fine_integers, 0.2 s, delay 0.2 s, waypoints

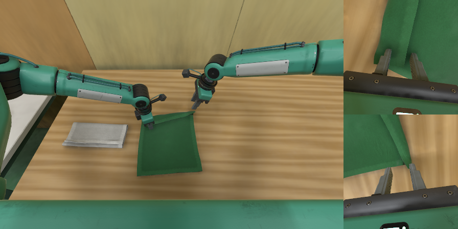R 596 -103 920, 7 26 -96, 100 -1 7, 35. L 554 108 818, 8 -6 -99, -94 -33 -6, 38. Base. Head 0 52. Camera 131 0 1435, 61 0 -79, 0 -100 0
59612,-10328,91975,-21125,-21168,-3541,3528,55375,10799,81830,25509,-18239,1578,3844,0,0,0,-14,9074

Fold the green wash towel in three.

59593,-10318,91953,-21124,-21172,-3537,3528,55447,10814,81758,25509,-18240,1581,2848,0,25,0,-30,9074
